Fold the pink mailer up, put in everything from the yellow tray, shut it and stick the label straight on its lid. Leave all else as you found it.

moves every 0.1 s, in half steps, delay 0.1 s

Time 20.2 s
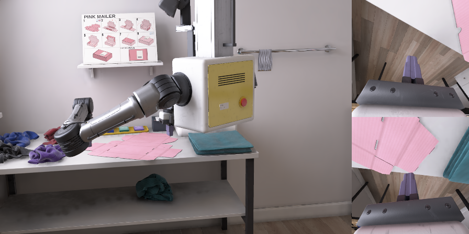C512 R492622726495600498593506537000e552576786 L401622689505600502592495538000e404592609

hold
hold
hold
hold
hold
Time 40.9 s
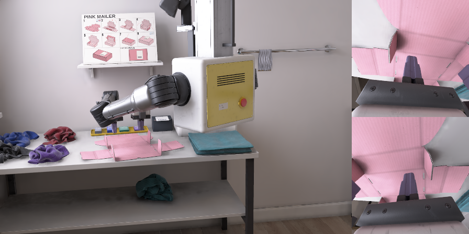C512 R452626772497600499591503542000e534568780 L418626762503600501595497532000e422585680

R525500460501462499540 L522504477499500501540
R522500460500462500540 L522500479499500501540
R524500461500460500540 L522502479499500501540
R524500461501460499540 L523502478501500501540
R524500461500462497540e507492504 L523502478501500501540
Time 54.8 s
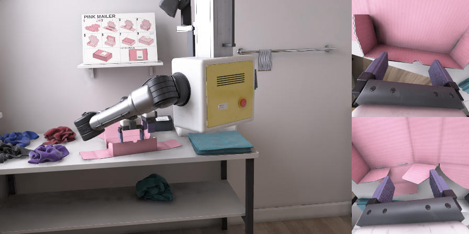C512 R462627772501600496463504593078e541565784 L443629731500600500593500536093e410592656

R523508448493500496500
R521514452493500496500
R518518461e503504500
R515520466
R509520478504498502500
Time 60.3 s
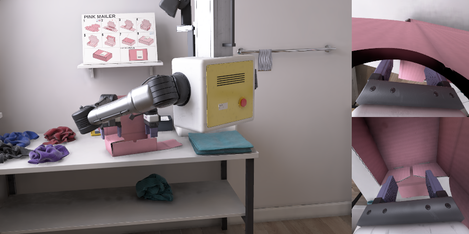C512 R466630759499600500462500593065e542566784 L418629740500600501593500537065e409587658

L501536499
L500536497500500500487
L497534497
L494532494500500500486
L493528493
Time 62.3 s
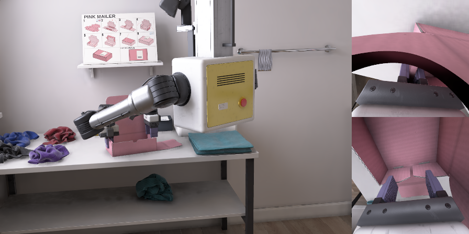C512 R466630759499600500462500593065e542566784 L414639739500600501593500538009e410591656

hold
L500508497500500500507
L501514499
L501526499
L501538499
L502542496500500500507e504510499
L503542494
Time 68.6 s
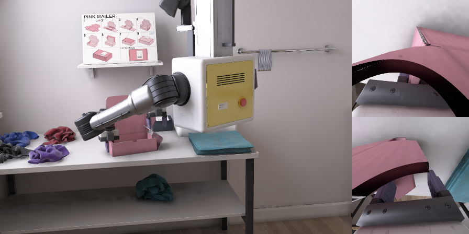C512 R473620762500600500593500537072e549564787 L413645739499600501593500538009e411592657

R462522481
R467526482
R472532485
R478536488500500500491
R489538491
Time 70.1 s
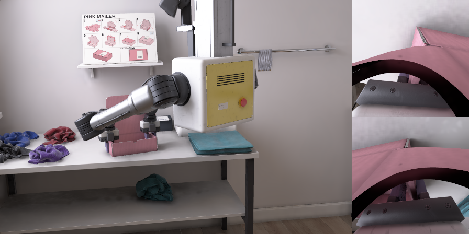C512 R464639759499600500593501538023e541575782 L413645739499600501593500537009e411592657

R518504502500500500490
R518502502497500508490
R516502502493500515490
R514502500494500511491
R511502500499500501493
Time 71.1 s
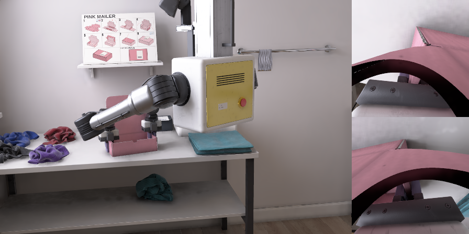C512 R466639760500600500593500537009e542575782 L413645739499600502593500537009e411592657

hold
hold
R504508499500500500507
R504514499
R504526499
R504540499
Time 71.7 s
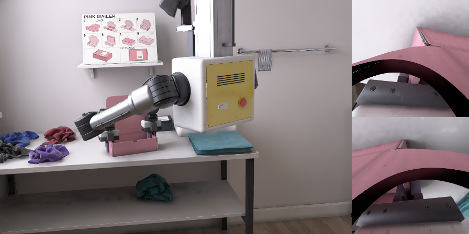C512 R466639760500600500593500537009e542575782 L413645739499600501593500537009e411592657

R504548499
R504544496500500500507
R506540494
R506532494
R506528494
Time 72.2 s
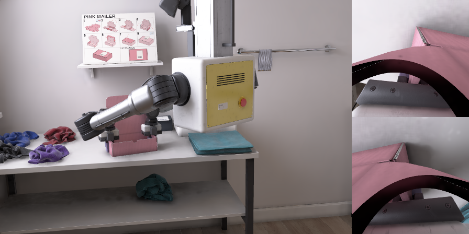C512 R466645760500600500593500537010e542578781 L413645739499600501593500537009e411592657

hold
hold
hold
R506510494e497496500 L504512493497500497507
R509494497 L507496496
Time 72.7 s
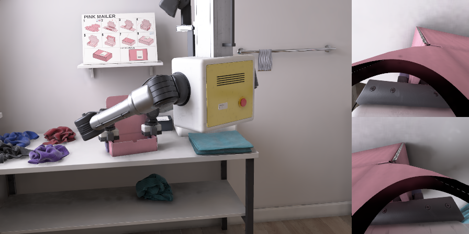C512 R466645760500600500593500537010e542578782 L413645739499600501593500537009e410592657

R527488508500504500500 L522488512499504499500
R546486525500506500500 L539486538497508500500
R557492542501510499500 L549490558500510500500
R561496547501510499500 L554496565500510500500
R568500546500512500500 L559500565500512500500
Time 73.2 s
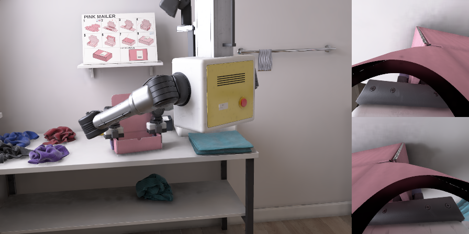C512 R475642765500600500595500532010e554575786 L422642747500600501595500532009e416592667

R572502544500512500500e573488519 L565502568500512500500
R575502550501512499500e573486516 L567502571500512500500
R572500550501512499500e572486512 L565500574500512500500
R568500546500512500500 L560498569500512500500
R564502541500512500500 L558500564500512500500
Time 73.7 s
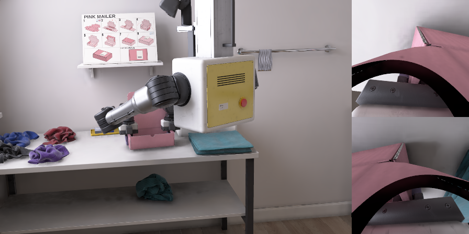C512 R494642778500600500598500522010e573572790 L439642766500600500598500522009e431590686

R558508538501510499500 L554506557501510501500
R550510532501508499500 L545508548501510501500
R529510519499506499500 L528510529
R510510507499502499516 L508508512500502500516
L497506500
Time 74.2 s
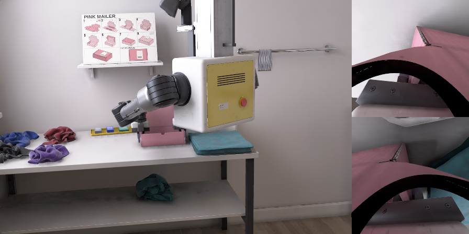C512 R506644786500600500599500515010e583572790 L450644778500600500599500514009e444588697

hold
L499502499
hold
hold
hold
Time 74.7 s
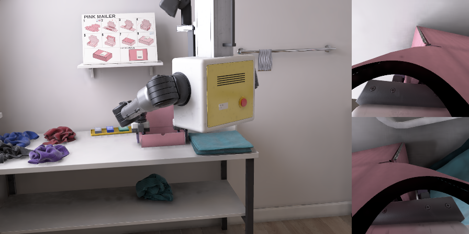C512 R506644785500600500599500515026e583572790 L450644777500600500599500515025e443588696

R500500500 L500500500
R500494500 L499490499
R500468500 L500454497e477478497
R500442497 L499418496500500500540e466462493
R499428499 L494402494500500500540
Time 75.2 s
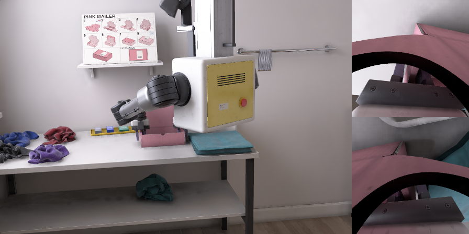C512 R506638785500600500599500515026e584570790 L450635777500600500599500515025e439584696

R500428497500500500509 L483414488500498500540
R507434493e514468503 L455448476500492500540
R516442488e521468502 L423482463500486500540
R532458478500498500500e534476498 L405502455499484499500
R549472470500496500500e547484494 L402508455499484499500
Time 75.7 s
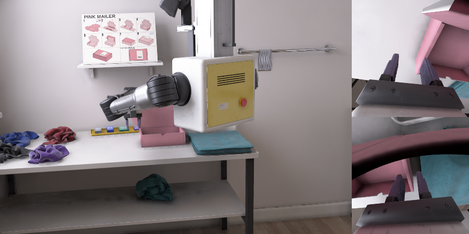C512 R509622783500600500599500515035e590562791 L435623770500600500597500523059e428580688

R559478466500496500500e555488492 L405508458500484500500
R562480466500496500500e558492489 L404508457500484500500
R562480466499496499500e560486487 L404504457500484500500
R560480468499496499500 L402506455500484500500
R562480466500496500500 L404506457500484500500
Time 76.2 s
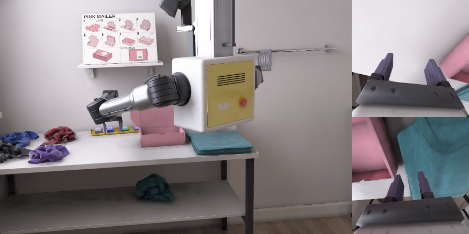C512 R525616774500600500598500519035e605558788 L410625758500600500593500537072e417580677

R557482468500496500500 L411506458500484500500
R536490480 L443504474
R513496493499498499500 L478502491500496500500
hold
hold
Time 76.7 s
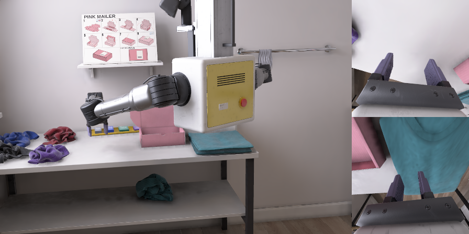C512 R533614769500600500598500521035e613557785 L397626753500600501590499544072e414580672

hold
R499502499
R497502500 L501500499
R497502500
hold
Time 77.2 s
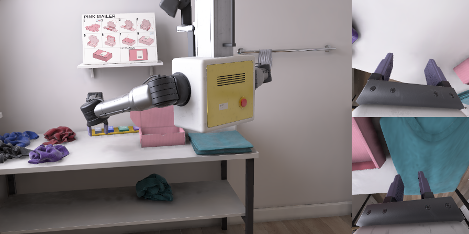C512 R533614769500600500598500521035e612558785 L398626752500600500590500544072e414580672

hold
hold
B502498500
B510493500
B521487500
B531479500
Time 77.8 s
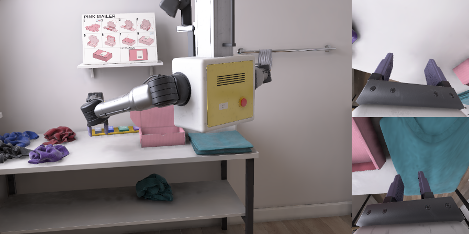C512 R532614773500600499598500521035e611558790 L397626756500600500590500544072e413580676

B540473500
B548469500
B553465500
B554463500
B554464500
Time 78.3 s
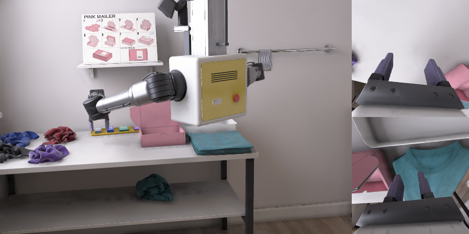C512 R528614804500600500598500521035e608558819 L393626787500600501590500544072e409580706

R501500499 B552466500
B547468500
B540473500
B532480500
B522486500
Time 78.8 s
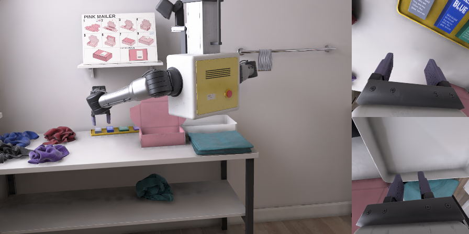C512 R525614832500600500598500521035e604558847 L390626815500600501590499544072e406580734

B510492500
hold
hold
hold
hold
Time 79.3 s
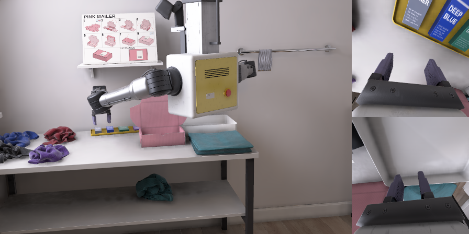C512 R525614834500600499598500521035e604558850 L390626817500600500590500544072e406580737

hold
hold
hold
hold
hold
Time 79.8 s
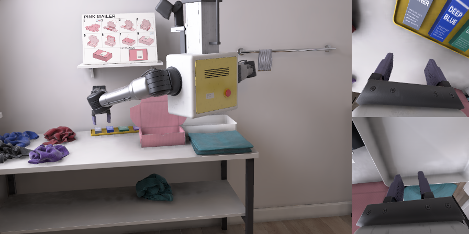C512 R525614834500600500598500521035e604558850 L390626818500600500590500544072e406580737

hold
R541500502500510500500 L520502509500504500500
R582500505500520500500 L538506517500508500500
R607500506500524500500 L552508520500512500500
R607500506500524500500 L552508520500512500500
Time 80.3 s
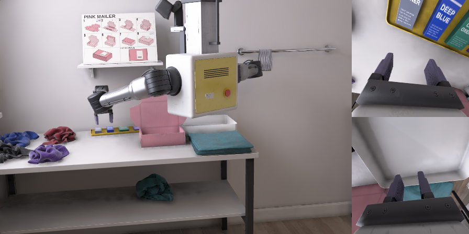C512 R539614835500600500599500510035e619557843 L396627820500600501592500539072e408581739

R599500505500526500500 L545506521500510500500
R597500507500526500500 L542506521500510500500
R602500505500524500500 L548506521500510500500
R605500506500524500500 L548506521500510500500
R602500505500524500500e576490403 L546506520500512500500
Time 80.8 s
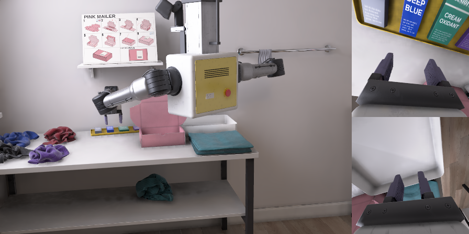C512 R563614837500600500599500490035e640554826 L407628825500600501595500531072e411583743

R599500505501524499500 L543506520500512500500
R599500505500526500500 L545506521500510500500
R595500507499524499500 L543506520500510500500
R561500506499514499500 L529504513
R521500502
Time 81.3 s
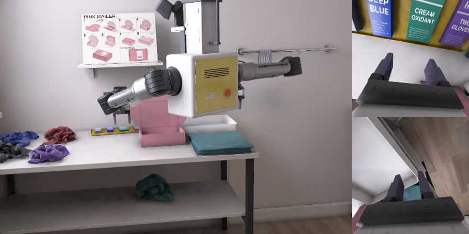C512 R589614838500600499595500468035e657550797 L420630831500600501598500521072e417584749

hold
hold
hold
hold
R501500501
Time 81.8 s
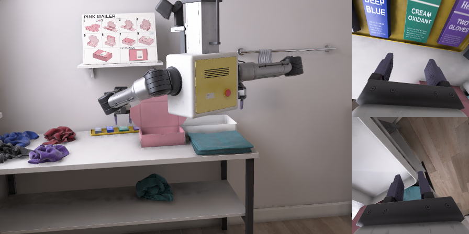C512 R589614838500600499595500468035e657550797 L419630831500600501598500522072e417584749

R501498501
hold
hold
hold
hold
B504498500
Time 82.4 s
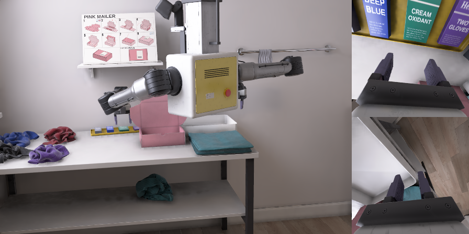C512 R589614839500600500595500468035e657550797 L419630831500600501598500522072e417584749

B514491500
B526483500
L500496511500500500500 B533478500
B532479500
B522486500
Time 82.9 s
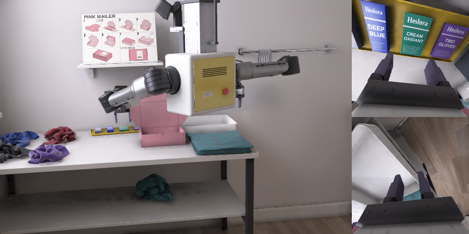C512 R587613854500600500595500468035e655550812 L417629847500600501598500522072e415584764

hold
hold
hold
hold
hold
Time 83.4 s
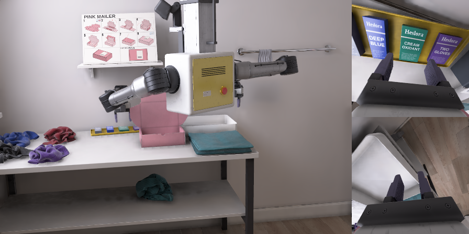C512 R587614855500600499595500468035e655550814 L417630847500600500598500522072e415584766

hold
hold
L502544496
L503582497
L504582496
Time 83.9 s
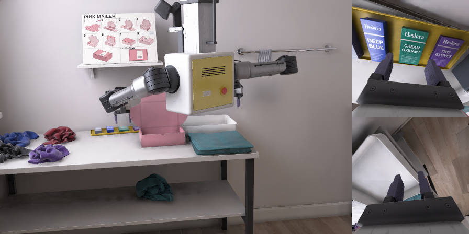C512 R587614856500600500595500468035e655550814 L417638847500600500598500522072e416588766

L504550499
L497522500
L497506500
L500500500
R500500500 L500500500500500500497
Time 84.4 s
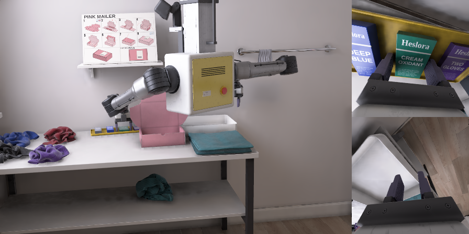C512 R587614856500600500595500468035e655550814 L417645847500600500598500522072e418591766

L500500500
hold
hold
L500500500500500500497
L500500500500500500497
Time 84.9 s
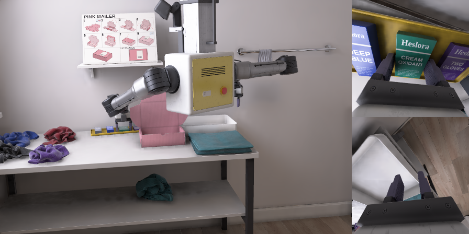C512 R587614856500600500595500468035e655550814 L417645847500600500598500522068e418591766

L500500500500500500497
L500500500500500500497
L500500500500500500497
L500500500500500500497
L500500500500500500497
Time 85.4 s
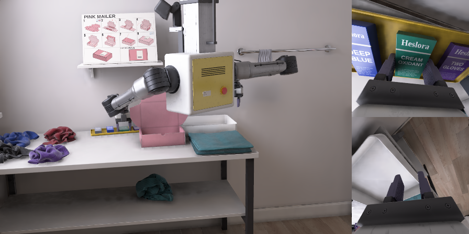C512 R587614856500600500595500468035e655550814 L417645847500600500598500522060e418591766

L500500500500500500497
L500500500500500500497
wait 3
L502454490
L502410476
L497394465e449464466
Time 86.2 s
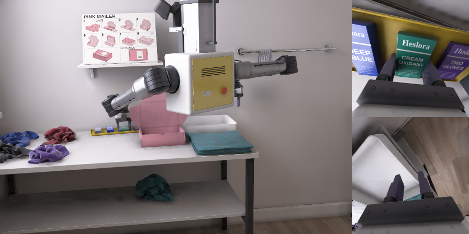C512 R587613856500600499595500468035e655550814 L418639846500600500598500522057e414588763

L493412449499502501500e449470458
L488438426499504499500e445486436
L481462405499504499500e443500414
L479480391499504499500e445506401
L482484385500504500500
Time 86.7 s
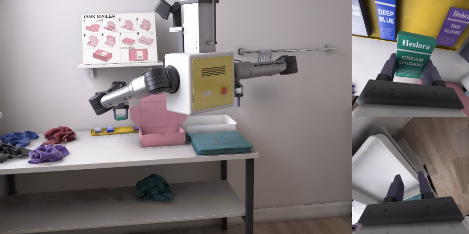C512 R587613856500600500595500468035e655550814 L415622828500600500598500519057e400585745

L490490385500504500500
L499492385499504499500
L507496386
L516498386499502499500
L523498385500502500500
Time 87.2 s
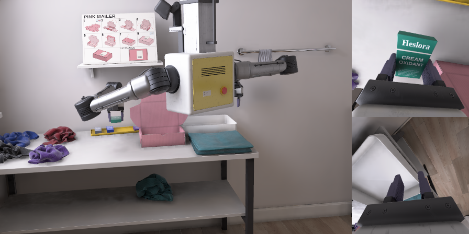C512 R587614856500600499595500468035e655550814 L414620798500600500599500516057e392587718

L524500383500502500500
L523500385
L523500393499502499500
L514498431
L506500472
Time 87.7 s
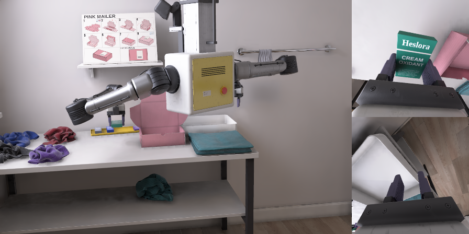C512 R587614855500600499595500468035e655550814 L420619770500600500599500514057e390584693

L501500499
hold
hold
hold
L541500508e499508528
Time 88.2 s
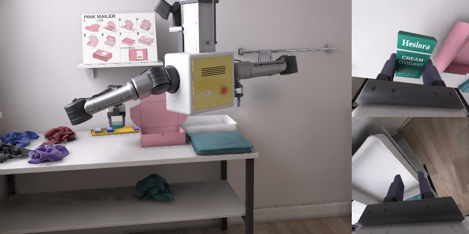C512 R587614856500600499595500468035e655550814 L420619768500600500599500514057e390584693

L583502515
L607504520
L607504520e506514585
L604502517e503492596
L601502517e506484602
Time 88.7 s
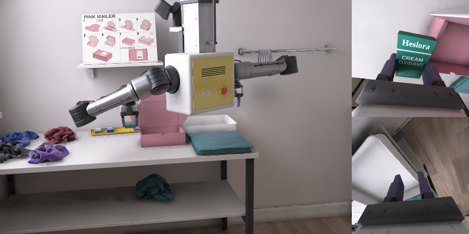C512 R587613856500600500595500468035e655550814 L443620772500600500599500514057e391588713

L601504517e517490608
L604502520e524486615
L604502517e537494617
L604502517e546490619
L603504518e559502612
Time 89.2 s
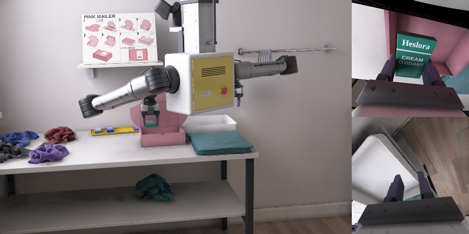C512 R587614856500600500595500468035e655550814 L469621777500600500599500514057e399585743

L597508518e562496603
L580528512e553498579
L555550508e540514545
L525576503
L508588500
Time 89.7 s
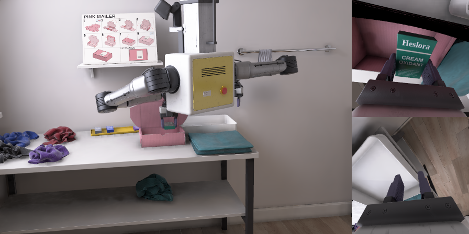C512 R587614856500600500595500468035e655550814 L490629781500600500599500514057e411589759

L499578499
L499556499500500500500
L499532501
L499516501500500500512
hold
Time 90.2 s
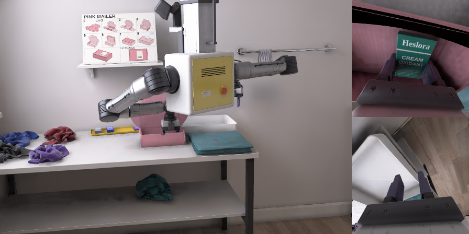C512 R587614856500600500595500468035e655550814 L490645780500600500599500514057e412596755

L500500500
hold
hold
hold
hold
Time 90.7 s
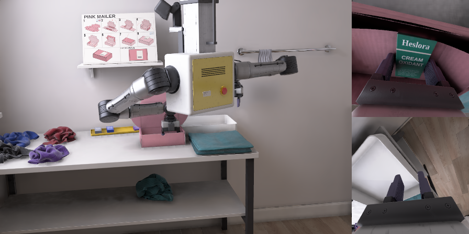C512 R587614856500600500595500468035e655550814 L490645780500600500599500514069e412596755

hold
L500454500
L500410500
L492394500e487440524
L479408498e477440511
L446440493
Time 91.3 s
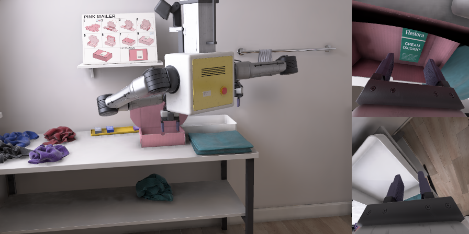C512 R587613856500600500595500468035e655550814 L488626780500600500599500514069e409586759

L415470489
L393488486
L389494487
L390496486
L391496487
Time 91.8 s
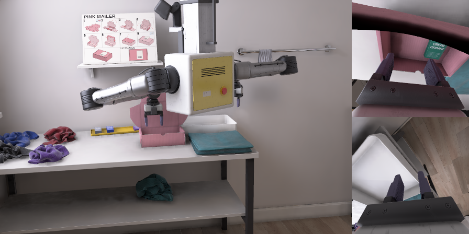C512 R587614856500600500595500468035e655550814 L463621777500600500599500514069e393577735

L389496487
L389494487
L390494489
L393494492e485468412
L401496500e493474438
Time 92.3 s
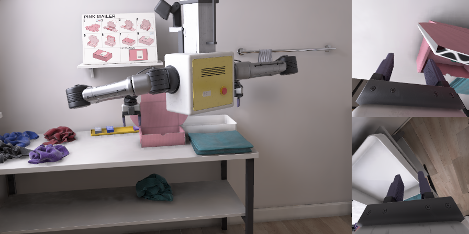C512 R587614856500600499595500468035e655550814 L434620774500600500599500514069e386569708

L410496516e495480463
L431498544
L447498569501498501500
L464500592
L475500604500498500500
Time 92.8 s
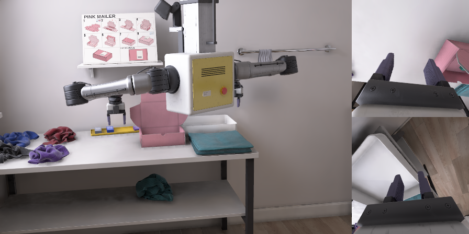C512 R587614856500600500595500468035e655550814 L416619787500600500599500515069e386567711

L483500607500498500500
L489500607e520502597
L504502603501498501500e524498595
L520504597501496501500
L542508590
